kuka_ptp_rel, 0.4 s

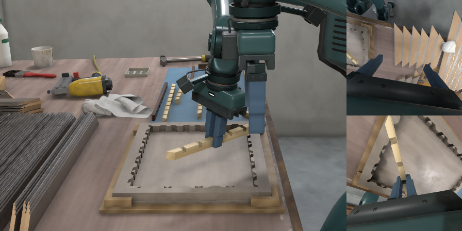R joints 104 -8 -109 88 -83 78 49, 389 92 103, 14 -13 -98, 69 -70 19, 11. L joints 1 96 22 114 106 -108 28, 328 420 266, 0 -1 -100, 1 100 -1, 110. Torso joints 365. Base. Camera 380 1216 516, 8 -95 -30, -100 -7 -4

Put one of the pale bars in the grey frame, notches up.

R: PTP_REL {A1 -2.06, A2 -0.27, A3 -2.04, A4 -0.23, A5 -1.89, A6 -1.87, A7 0.55}
R: GRIP(0.5)
